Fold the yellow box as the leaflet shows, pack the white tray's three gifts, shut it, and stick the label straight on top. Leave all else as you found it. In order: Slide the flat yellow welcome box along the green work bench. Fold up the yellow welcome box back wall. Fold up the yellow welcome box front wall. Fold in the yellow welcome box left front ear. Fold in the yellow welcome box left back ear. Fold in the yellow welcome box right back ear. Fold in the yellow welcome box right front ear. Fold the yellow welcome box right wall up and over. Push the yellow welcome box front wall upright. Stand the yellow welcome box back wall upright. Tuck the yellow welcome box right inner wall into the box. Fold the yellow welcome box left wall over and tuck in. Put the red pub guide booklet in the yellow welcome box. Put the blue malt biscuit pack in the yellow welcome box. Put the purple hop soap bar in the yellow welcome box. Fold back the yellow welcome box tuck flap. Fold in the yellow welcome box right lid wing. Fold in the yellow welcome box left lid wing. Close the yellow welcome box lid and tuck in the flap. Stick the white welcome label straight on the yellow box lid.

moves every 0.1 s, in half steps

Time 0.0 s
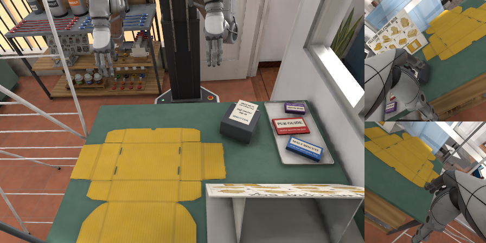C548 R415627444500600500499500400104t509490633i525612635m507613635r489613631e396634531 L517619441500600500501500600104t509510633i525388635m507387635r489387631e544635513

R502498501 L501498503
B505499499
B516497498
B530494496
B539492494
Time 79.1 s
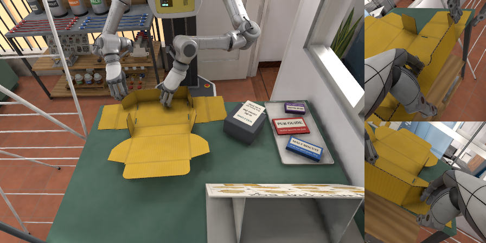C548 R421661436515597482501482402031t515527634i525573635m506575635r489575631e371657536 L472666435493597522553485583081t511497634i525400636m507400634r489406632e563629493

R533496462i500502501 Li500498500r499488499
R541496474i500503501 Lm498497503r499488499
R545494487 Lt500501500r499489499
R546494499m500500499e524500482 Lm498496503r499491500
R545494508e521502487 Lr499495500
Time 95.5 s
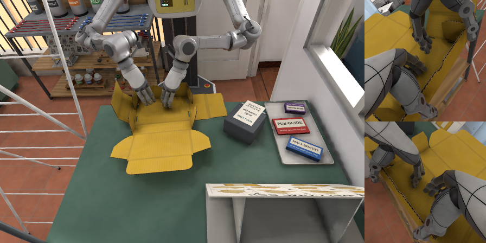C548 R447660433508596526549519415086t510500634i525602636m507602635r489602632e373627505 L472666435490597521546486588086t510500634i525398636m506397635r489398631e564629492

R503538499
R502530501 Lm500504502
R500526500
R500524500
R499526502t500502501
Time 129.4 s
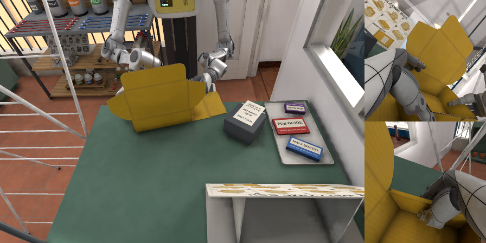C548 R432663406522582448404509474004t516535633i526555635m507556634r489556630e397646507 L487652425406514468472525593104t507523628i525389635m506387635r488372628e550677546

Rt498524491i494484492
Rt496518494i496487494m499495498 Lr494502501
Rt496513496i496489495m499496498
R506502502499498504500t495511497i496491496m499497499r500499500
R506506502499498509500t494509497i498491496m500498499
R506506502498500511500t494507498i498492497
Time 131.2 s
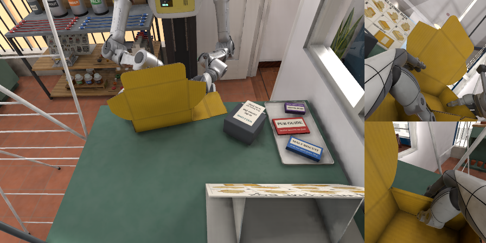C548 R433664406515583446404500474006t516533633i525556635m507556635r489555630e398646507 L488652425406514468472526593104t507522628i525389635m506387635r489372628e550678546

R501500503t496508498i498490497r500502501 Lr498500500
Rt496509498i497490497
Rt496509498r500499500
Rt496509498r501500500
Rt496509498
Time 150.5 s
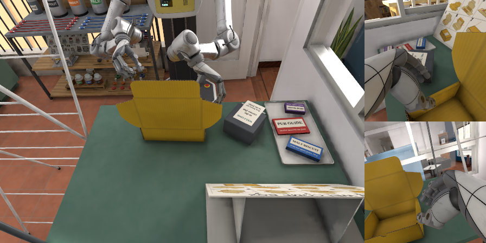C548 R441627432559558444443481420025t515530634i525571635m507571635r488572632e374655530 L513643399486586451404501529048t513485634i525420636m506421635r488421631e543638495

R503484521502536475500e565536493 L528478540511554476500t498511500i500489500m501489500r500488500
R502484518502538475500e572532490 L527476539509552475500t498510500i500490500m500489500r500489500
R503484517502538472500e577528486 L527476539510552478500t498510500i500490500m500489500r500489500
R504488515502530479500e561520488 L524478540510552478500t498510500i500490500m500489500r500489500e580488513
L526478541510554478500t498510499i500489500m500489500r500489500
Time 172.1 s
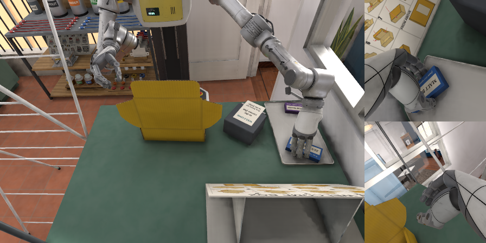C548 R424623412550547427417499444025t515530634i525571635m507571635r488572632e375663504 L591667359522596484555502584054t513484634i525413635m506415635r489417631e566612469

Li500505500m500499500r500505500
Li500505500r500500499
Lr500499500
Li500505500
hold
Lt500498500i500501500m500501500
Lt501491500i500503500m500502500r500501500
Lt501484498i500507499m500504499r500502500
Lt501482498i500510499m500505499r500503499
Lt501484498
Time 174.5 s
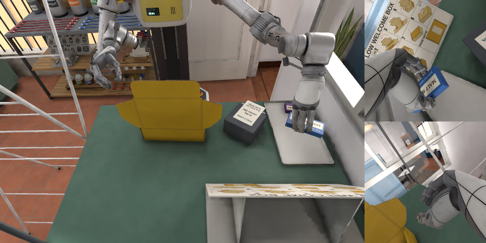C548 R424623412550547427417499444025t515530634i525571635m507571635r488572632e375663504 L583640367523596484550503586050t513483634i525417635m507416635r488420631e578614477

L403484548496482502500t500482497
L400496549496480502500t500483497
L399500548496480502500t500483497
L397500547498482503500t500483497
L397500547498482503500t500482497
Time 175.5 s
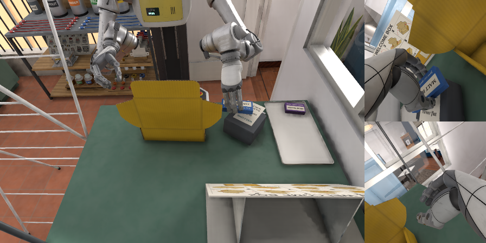C548 R424623412550547427417499444025t515530634i525571635m507571635r488572632e375663504 L533639389525595484519511598050t513483634i525417635m507416635r488420631e566640484

L394500540496482502500t499482497
L393502535497486501500t499482497
L390504525500492500500t499483497
L390504518500498500500t499483497e430502475
L390506513t499482497e430498475
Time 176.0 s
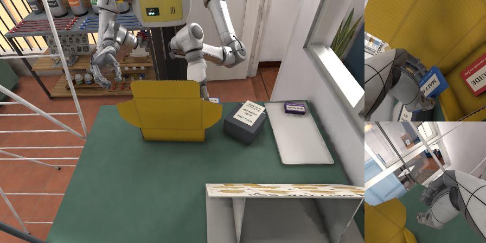C548 R424623412550547427417499444025t515530634i525571635m507571635r488572632e375663504 L502641396526595484509514599050t513483634i525417635m507416635r488420631e548644478

L391506512t499482497e428498478
L392506510499500502500t499482497
L399506507t499483497
L413506507t499483497
L439502505t499482497
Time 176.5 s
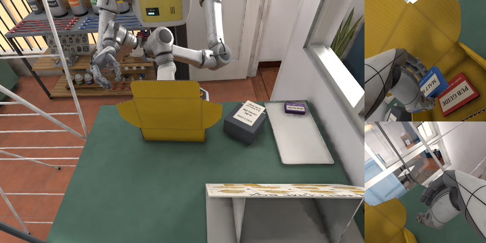C548 R423623412550547427417499444025t515530634i525571635m507571635r488572632e375663504 L476643397526595484509514599050t513483634i525417635m507416635r488420631e529643474

L473500504t499482497
Lt499482497
L503496502497500501500t499482497
Lt499482497
L501498503t499482497
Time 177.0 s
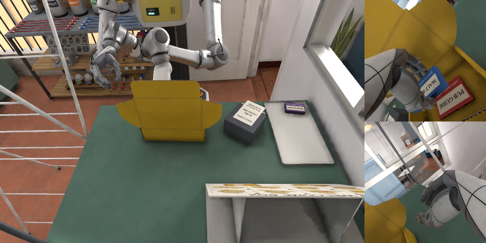C548 R424623412550547427417499444025t515530634i525571635m507571635r488572632e375663504 L475643397526595483509515598050t513482634i525417635m507416635r488420631e526643473

L500510500504500501500t499482497r501501500
L501532496513500499500t499482497
L500552493517500497500t499482497
L500568493518500498500t498482497
L500570493514500500500t498482497e497510508
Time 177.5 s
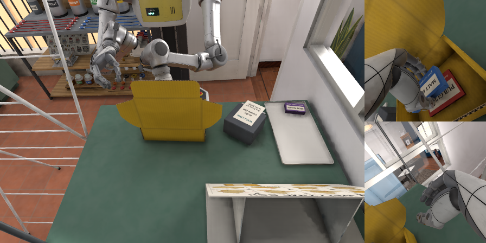C548 R423623412550547427417499444025t515530634i525571635m507571635r488572632e375663504 L474655396527596495508502600050t513482634i525417635m507416635r489420631e524645474

L501560496t498482497e503512509
L501542498t498482497
L501528503t498482497
L501514503t498482497
L502506501t498482497
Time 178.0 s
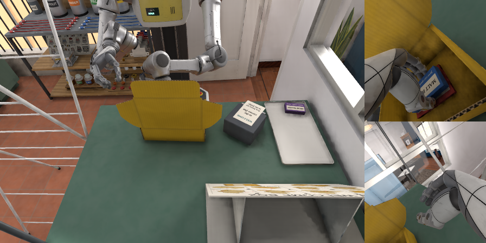C548 R423623412550547427417499444025t515530634i525571635m507571635r488572632e375663504 L474665395527596497508501600050t513482634i525417635m507416635r489420631e525648477

Lt498482497
Lt498482497
Lt498482497
Lt498482497
Lt498482497
Lt498482497r500500501
L503498502t498482497
Lt498482497
Lt498482497r500501500
Lt498482497
Lt499487498i500508499m500504499
Lt499495500i500503500m500501500
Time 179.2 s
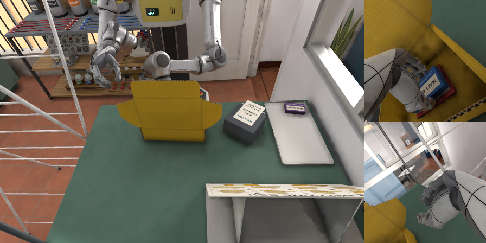C548 R423623412550547427417499444025t515530634i525571635m507571635r488572632e375663504 L475665395527596496509501600050t513483634i525417635m507416635r489420631e525648477

L502498501t500501500i500499500m500499500r500499500
L502496501
Li500499500m500499500r500498500
L501494503t500501500i500499500m500499500r500498500
L501490503t500502500i500497500m500497500r500496500
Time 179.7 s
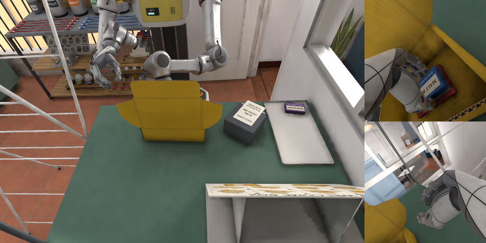C548 R424623412550547427417499444025t515530634i525571635m507571635r488572632e375663504 L475664395527596497509501600054t513485634i525415635m507414636r489419631e525648477

L499472502t499506500i500494500m500494500r500492500
L501456503t499508500i500492500m500492500r500488500
L501442506496500499500t499506500
L504434508491500499500
L515422510487500501500
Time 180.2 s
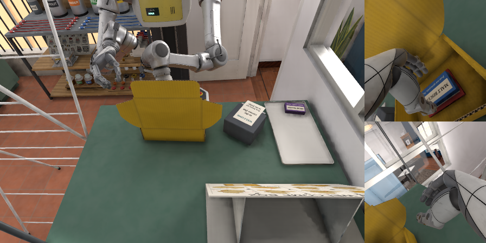C548 R423623412550547427417499444025t515530634i525571635m507571635r488572632e375663504 L475653396527596493509505600070t511493634i525406635m507406636r489406631e525644474

L532418514486502503500e529482488
L560434514t500499500
L589458514497504501500
L602478513
L605486515502504501500
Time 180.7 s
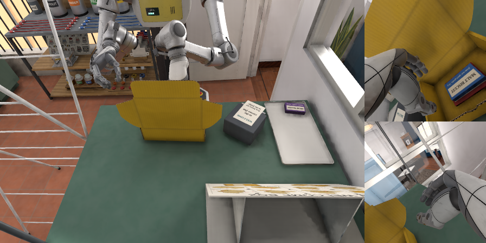C548 R423623412550547427418499443025t515530634i525571635m507571635r488572632e375663504 L489639399525596486511512599070t512492634i525406635m507406636r489406631e539643475

L604488514503504502500
L604488514502504501500e579502526
L605488512502504501500e579498529
L605490512502504501500
L605492512502502501500
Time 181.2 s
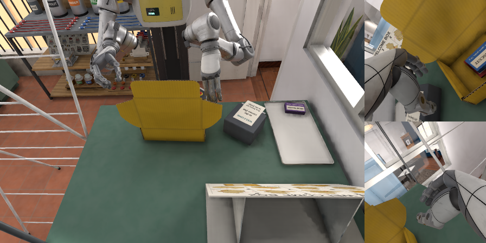C548 R424623412550547427418499443025t515530634i525571635m507571635r488572632e375663504 L519636403523596486515510598070t512492634i525406635m507406636r489406631e559644483

L604492514502502501500
L603494511504504501500
L602498510506504499500
L604500509506502499500
L604500509504502498500
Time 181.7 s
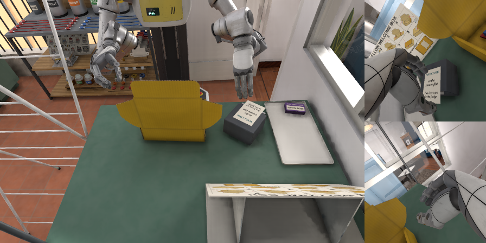C548 R424623412550547427418499443025t515530634i525571635m507571635r488572632e375663504 L544635405522597489518507598070t512492634i525406635m507406636r489406631e576643494

L603500508504502498500
L602502510506504499500
L602504510506504499500
L601508507504502498500
L597520507
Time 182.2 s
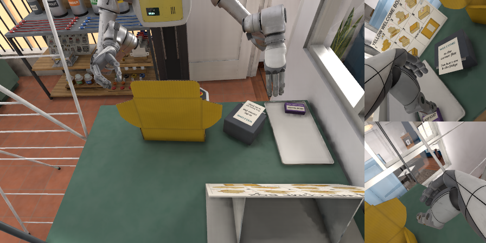C548 R424623412550547427418499443025t515530634i525571635m507571635r488572632e375663504 L572637408523597493521503598070t512492634i525406635m507406636r489406631e588638504

L590532505501502498500
L580546503
L572552500
L560552499
L548544500
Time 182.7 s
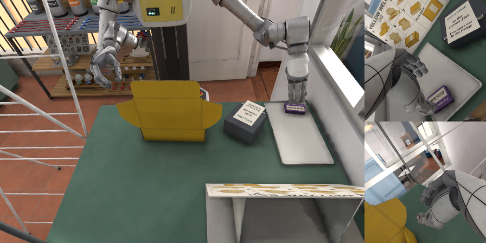C548 R424623412550547427417499444025t515530634i525571635m507571635r488572632e375663504 L596649408523597493523501597070t512492634i525406635m507406636r489406631e593639513

L526526501
hold
hold
L498496503
hold
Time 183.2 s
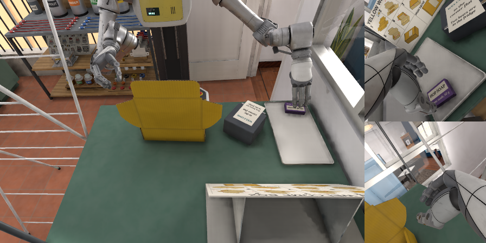C548 R424623412550547427417499444025t515530634i525571635m507571635r488572632e375663504 L600653408523597493522501597070t512492634i525406635m507406636r489406631e594640515

hold
L496496502
hold
L496496502
hold
hold
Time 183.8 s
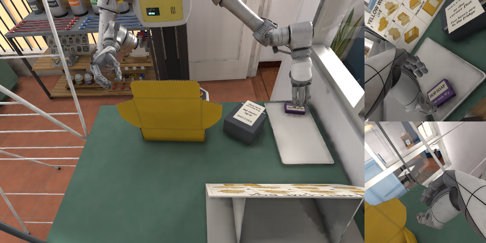C548 R424623412550547427417499444025t515530634i525571635m507571635r488572632e375663504 L599653408523597493522502597070t512492634i525406635m507406636r489406631e594640515

L500512500t500499500i500502500m500502500r500502500
L503528499t500498500m500501500
L504540501t500492500i499505500m500502499
L506544502t500498500i500501500m500501500
L504538501t500495500i500503500m500503500
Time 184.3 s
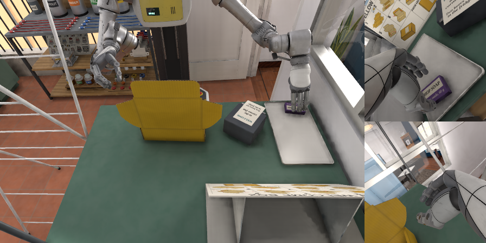C548 R424623412550547427417499444025t515530634i525571635m507571635r488572632e375663504 L601661408523597493522501597062t512487634i525410635m507408635r489407631e592643517

L500532500500500500500t500503500i500499500m500501500
L499526502
L498520503i500498500
L498510503
hold
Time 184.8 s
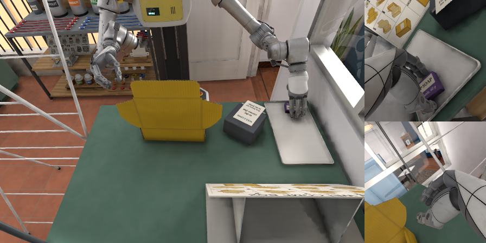C548 R424623412550547427417499444025t515530634i525571635m507571635r488572632e375663504 L601667408523597493522501597065t512490634i525409635m507409635r489407631e591645518

hold
hold
Lt501497500i500504500m500503500r500504500
Lt501496500i500505500m500505500r500505500
Lt501496500i500505500m500505500r499505500
Lt501496500i500505500m500505500r499505500
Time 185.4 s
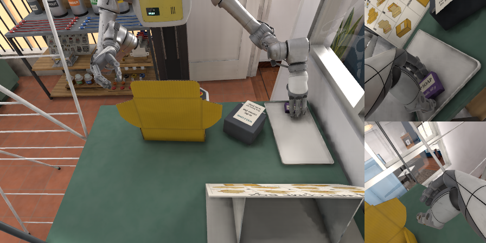C548 R424623412550547427417499444025t515530634i525571635m507571635r488572632e375663504 L601668408523597493522502597057t513486634i524412635m507414635r489413631e591645518

Lt501496500i500505500m500505500r500505500
Lt501496500i500505500m500505500r500505500
Lt501496500i500505500m500505500r500505500
Lt501496500i501505500m500505500r500505500
Lt500501500m500502500r500505500
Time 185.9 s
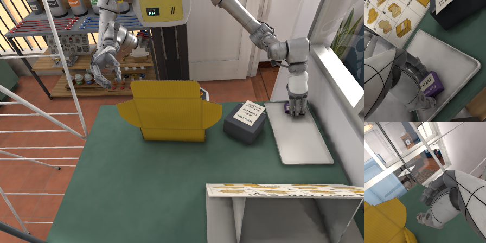C548 R424623412550547427417499444025t515530634i525571635m507571635r488572632e375663504 L601667408523597493522502597048t513482634i524416635m507420635r488420631e591645518

Li500505500m500499500r500505500
Li500505500m500499500r500502500
Li500505500r500499500
Li500505500
Li500505500
Li500505500
Lt500497500i500501500m500501500
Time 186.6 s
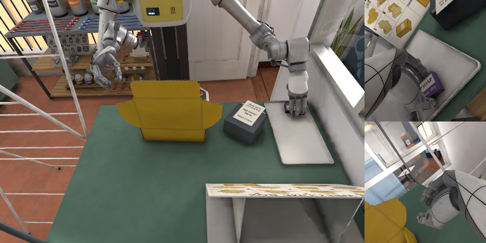C548 R424623412550547427417499444025t515530634i525571635m507571635r488572632e375663504 L601667408523597493522502597047t513484634i525421636m507420636r488422631e591645518

Lt501490499i500504499m500503499r500501500
Lt501484498i500508498m500504499r500502500
Lt501482497i499511498m500505499r500503499
Lt501483497i499511498
Lt501482497i499512498m499506499
Lt501482497
Lt501482497
Lt501482497
Lt501482497
Lt501482497
L499494502t501482497
L499484502t500482497r500501500
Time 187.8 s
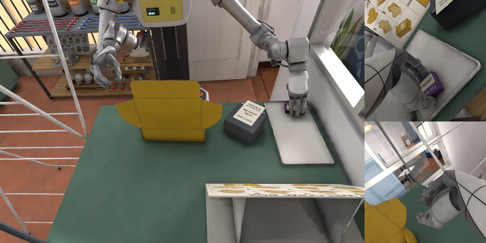C548 R424623412550547427417499444025t515530634i525571635m507571635r488572632e375663504 L601667408523597493522502597043t513481634i525422636m506421635r488423631e591645518

L499454502t500482497
L498418499t500482496m500506498
L492394497t500482496
L486388496t500482496e508458459
L463406494500498500500t500482497
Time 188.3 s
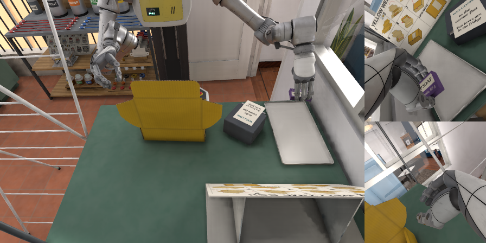C548 R424623412550547427417499444025t515530634i525571635m507571635r488572632e375663504 L600647407523597493522502597043t513481634i525422636m506422635r488423631e594637512

L431434492497496501500t500482497
L406464490497494501500t500482497
L397484489496494499500t500482497
L390496489494496501500t500482497
L390500489496496502500t500482497
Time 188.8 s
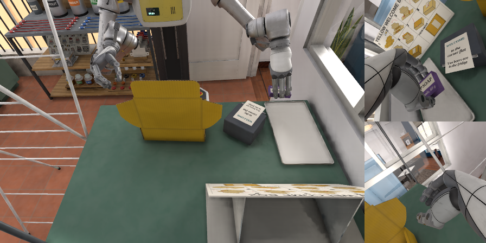C548 R424623412550547427417499444025t515530634i525571635m507571635r488572632e375663504 L574639403523597491518505598043t513481634i525422636m506422635r488423631e587639503

L390498489496496502500t500482497
L391498490494496501500t500482497
L390500492494496501500t499482497
L388500491497496501500t499482497
L390500489497496501500t499482497
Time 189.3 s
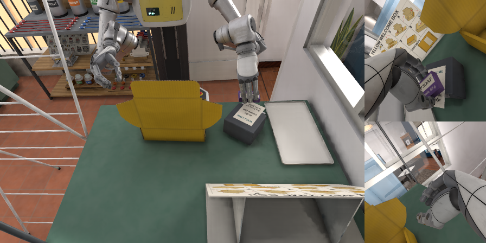C548 R424623412550547427417499444025t515530634i525571635m507571635r488572632e375663504 L545639399523597488513509599043t513481634i525422636m506422635r488423631e573643493

L390498489494494501500t499482497
L391500490494494501500t499482497
L391502495494496501500t499482497
L391502497t499482497
L392502500497498501500t499482497
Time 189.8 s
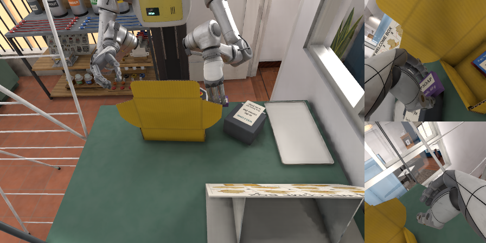C548 R424623412550547427417499444025t515530634i525571635m507571635r488572632e375663504 L519640396523596485509513599043t513481634i525422636m506422635r488423631e555646483

L391504502t499482497
L391506505t499482497
L392506507497502501500t499482497
L392506510t499482497
L400506510t499482497
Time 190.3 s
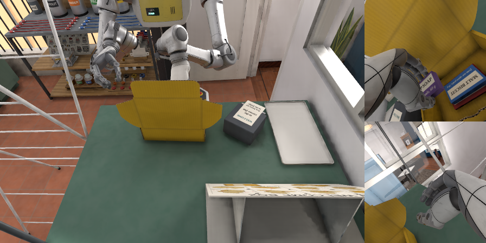C548 R424623412550547427417499444025t515530634i525571635m507571635r488572632e375663504 L487642397523596484509515598043t513481634i525422636m506422635r488423631e535646477

L413504507t499482497
L439502505t498482497e459490490
L472500503t498482497e484494494
Lt498482497
L503498502499500502500t498482497
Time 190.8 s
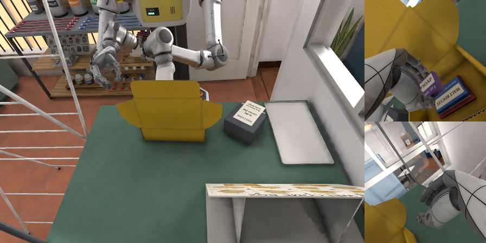C548 R424623412550547427417499444025t515530634i525571635m507571635r488572632e375663504 L476643397523596483509515598043t513481634i525422636m506422635r488423631e526645475

Lt498482496
L500508500503500499500t498482496
L499524494513500499500t498482497
L498540492518500498500t498482497
L498552489518500498500t498482497
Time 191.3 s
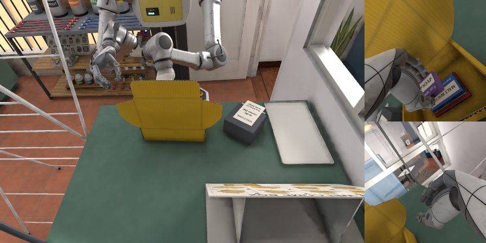C548 R423623412550547427417499444025t515530634i525571635m507571635r488572632e375663504 L476649396523597492509506599043t513481634i525422636m506422635r488423631e525645474

L499552490513500499500t498482497
L501546496t498482497
L501534498t498482497
L502522501t498482496m500505498
L501512503t498482496
